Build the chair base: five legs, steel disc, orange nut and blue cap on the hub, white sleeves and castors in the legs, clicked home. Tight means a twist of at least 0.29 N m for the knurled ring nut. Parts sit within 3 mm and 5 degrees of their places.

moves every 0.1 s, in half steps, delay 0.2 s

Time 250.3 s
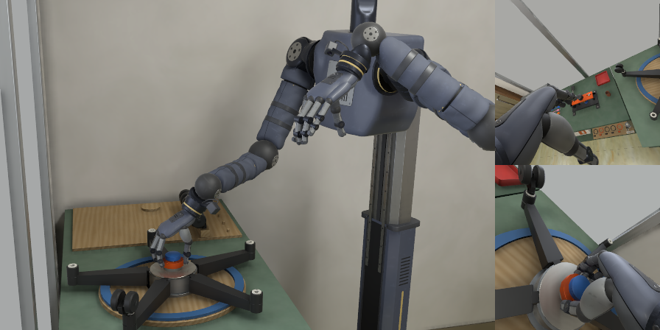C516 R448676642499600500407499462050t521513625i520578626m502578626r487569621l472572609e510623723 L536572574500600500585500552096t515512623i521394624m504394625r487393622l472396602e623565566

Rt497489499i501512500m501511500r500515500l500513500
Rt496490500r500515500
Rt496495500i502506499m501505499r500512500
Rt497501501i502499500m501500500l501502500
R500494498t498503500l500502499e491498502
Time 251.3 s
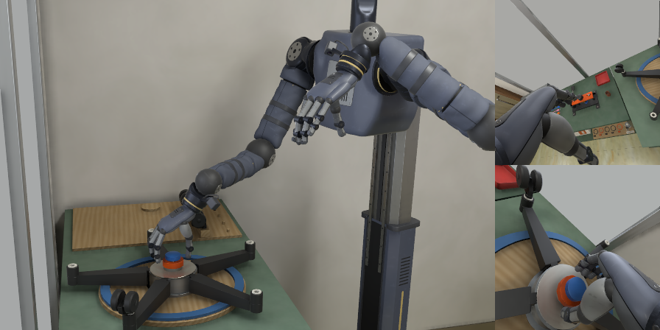C516 R448672642499600500407499464069t516505624i521589626m504589626r487589621l472590609e507622725 L536572574500600500585500552096t515512623i521394624m504394625r487393622l472396602e623566566

R497488615500536500500e523516570
R497494625500540500500e529514573
R497496625500542500500e529510571
R497496625500542498500
R497496625502540499500
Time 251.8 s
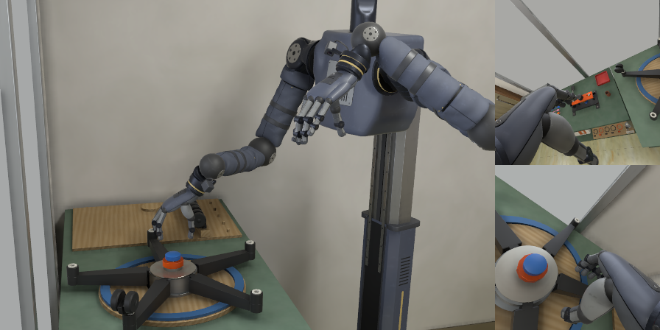C516 R448666668500600500400500491069t515505625i521588626m504589626r487589621l472591609e510625742 L536572574500600500585500552096t515512623i521394624m504394625r487393622l472396602e623565566

R496496627502540500500
R496496627500542500500
R496498627500542500500
R497498625502542499500e523492553
R497498625502540499500e522488553
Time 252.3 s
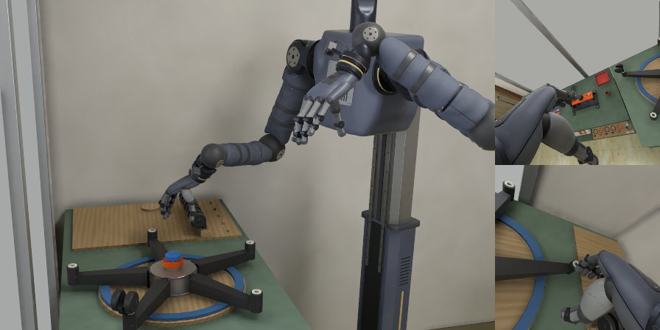C516 R446665702500600500405500530069t515505625i521588626m504589626r487589621l472591609e518626760 L536572574500600500585500552096t515512623i521394624m504394625r487393622l472396602e623565566

R495498625500540500500e525488548
R497498625500542500500e525490541
R499498626502542500500e522488536
R497500623502540500500e519488532
R497500625500540500500e515488529
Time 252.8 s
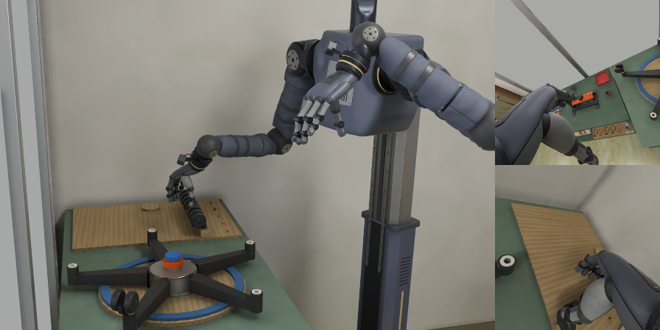C516 R445665733500600499421500561069t515505625i521588626m504589626r487589621l472591609e525623774 L536572574500600500585500552096t515512623i521394624m504394625r487393622l472396602e623566566

R497500625500542500500e512488526
R497500623502542500500
R496502619502538499500
R497502611500536498500
R499504586502528500500
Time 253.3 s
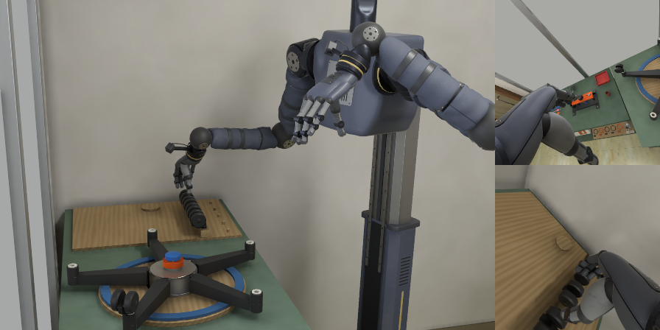C516 R443665770500600500454500589069t515505625i521588626m504589626r487589621l472591609e529620781 L536572574500600500585500552096t515512623i521394624m504394625r487393622l472396602e623565566

R500506556502518500500
R499504527502510500500
hold
R500500500500500500500
hold
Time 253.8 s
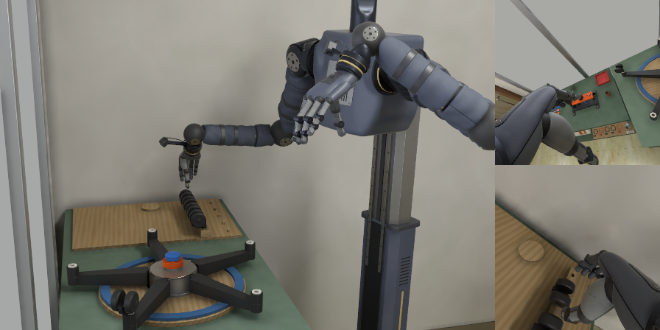C516 R442666791500600500474500597069t515505625i521588626m504589626r487589621l472591609e528618783 L536572574500600500585500552096t515512623i521394624m504394625r487393622l472396602e623565566

hold
R500518498500498500500t500504500i500497500m500496500r500495500l500495501e503498505
R502536499502496500500i500496500m500495500
R502546499502496500500t500504500i500496500m500495500l500496500
R500546498t500505500m500499500r500498500
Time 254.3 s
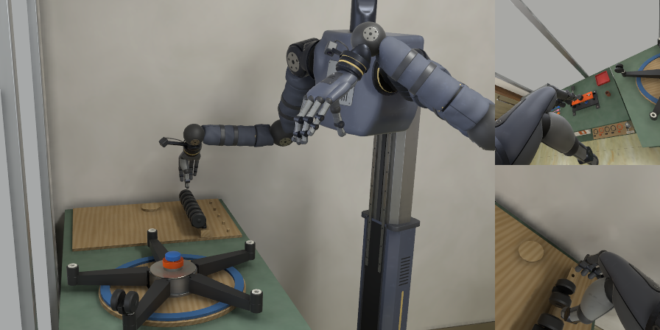C516 R442667790500600500474500597067t515506625i521588626m504588626r487588621l472589609e528618784 L536572574500600500585500552096t515512623i521394624m504394625r487393622l472396602e623565566

R500536500t501522497i500489499m500494499
R500524500t500506500i500497500m500497500
Rt499495500i500502500m500501500
R500506500t499491500m500502500
Rt500493500
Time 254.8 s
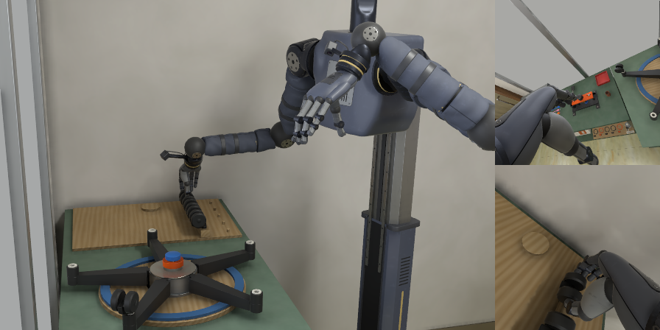C516 R443677790500600501472499596047t516519624i521580625m504581625r487583621l472585609e529619781 L536572574500600500585500552096t515512623i521394624m504394625r487393622l472396602e623566566

R500500500t500496500
hold
hold
Rt500505500i500495500m500495500r500495500l500494500
hold
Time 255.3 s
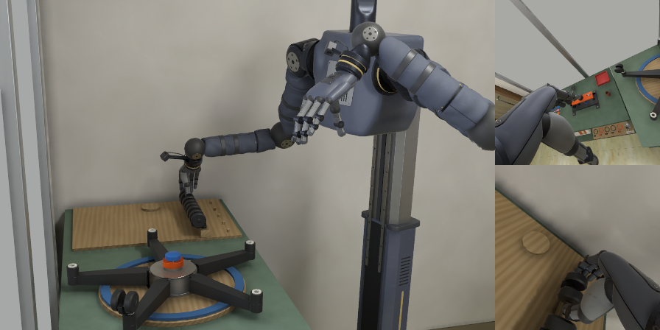C516 R442678790500600500472500596058t515510624i521583625m504583625r487583621l472585609e529620781 L536572574500600500585500552096t515512623i521394624m504394625r487393622l472396602e623566566

Rt500505500i500495500m500495500r500495500l500494500
Rt500505500i500495500m500495500r500495500l500494500
Ri500495500m500495500r500495500l500494500
Rt500503500i500499500m500499500r500495500l500497500
Rt501517498i500493499m500497499r500498500l500499500
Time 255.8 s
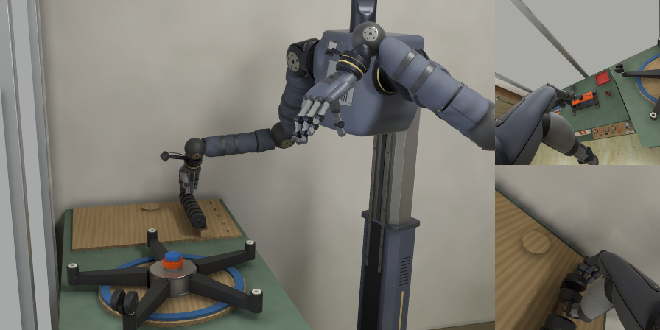C516 R443678790500600501472499596048t515514624i521577625m504577625r487577621l472576609e529620781 L536572574500600500585500552096t515512623i521394624m504394625r487393622l472396602e623566566

Rt502531493i500486497m500494498r501497499
R500492500t503536490i499482496m500491498r501495499
R500470500m500490497
R501446494500498500500t502536489i499479495m500487497l500497500
R504430483500494500500
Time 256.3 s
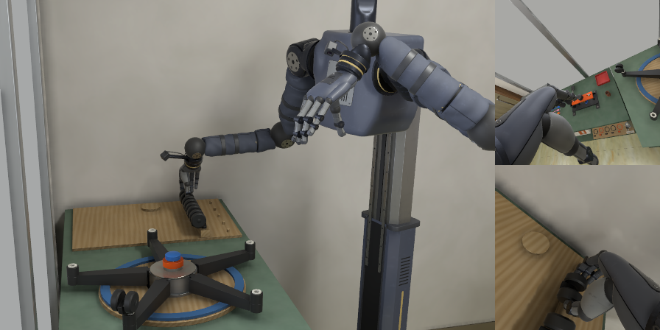C516 R443677790500600501472499596044t516517624i521576625m504577625r487576622l472574609e529620781 L536572574500600500585500552096t515512623i521394624m504394625r487393622l472396602e623566566

R514428462500488500500m501488497e512490519
R525436428500476500500e521492516
R534448399498464500500e525498508
R539458386498460500500e522502502
R540468382500460500500e517504498
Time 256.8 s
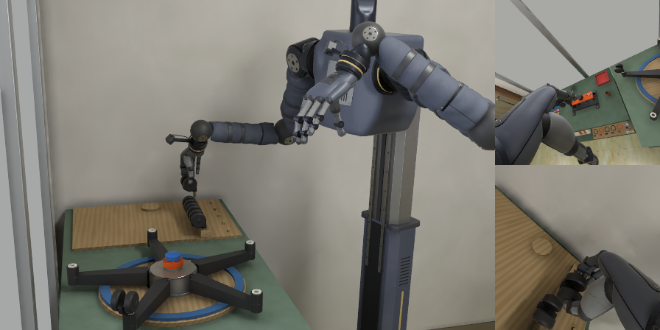C516 R446659779499600501459499591044t516517625i520576625m504576625r487575622l472571609e532618785 L536572574500600500585500552096t515512623i521394624m504394625r487393622l472396602e623565566

R541476380500460500500e510506494
R541482380498458500500e502508490
R539486380498458500500e498510485
R539488380498458501500e491512479
R539490378498458501500t500536489i500479495e486514474
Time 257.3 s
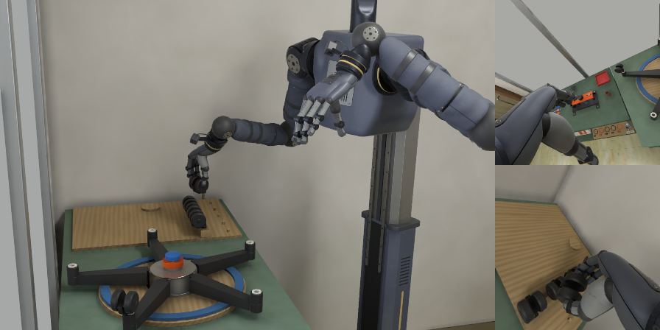C516 R458652747499600500428499569044t516517625i520576625m504576625r487575622l472571609e535619784 L536572574500600500585500552096t515512623i521394624m504394625r487393622l472396602e623566566

R541492378498458500500e484516467
R539492380498458500500e482518458
R539494380498458500500e481520454
R541496380498458500500e478520449
R541498380498458500500e479518445
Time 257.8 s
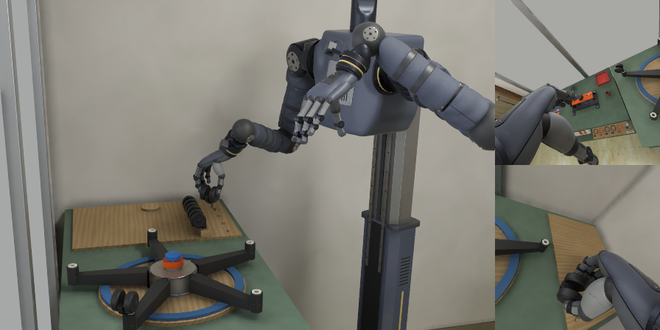C516 R470649714498600499407499536044t515517625i521576625m504576625r487576622l472571609e532623776 L536572574500600500585500552096t515512623i521394624m504394625r487393622l472396602e623565566

R539500380498458500500e480518439
R539500378496458499500e481516435
R541500380496458499500e482512433
R541502380498458500500e482508432
R539504380498458500500e481506429
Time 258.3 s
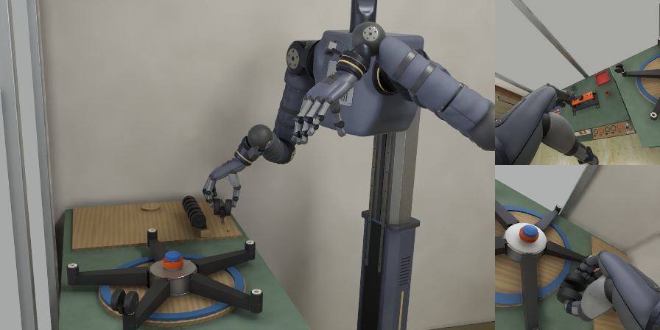C516 R480649684499600497400499500044t515517625i521576625m504576625r487576622l472571609e526628759 L536572574500600500585500552096t515512623i521394624m504394625r487393622l472396602e623566566

R539504380498458500500e481502427
R541506380498458500500e483498428
R541506380496458499500e484494426
R539508380496458499500e484490426
R538510382498458500500e487486422
